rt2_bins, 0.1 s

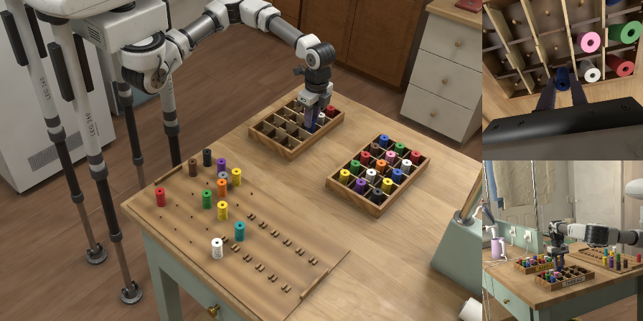R 607 321 964, 0 0 -100, 0 100 0, 24. Base. Camera 1236 -663 1874, -50 53 -69, 73 69 1

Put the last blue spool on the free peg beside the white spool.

0 128 128 127 128 128 128 255 128 128 128
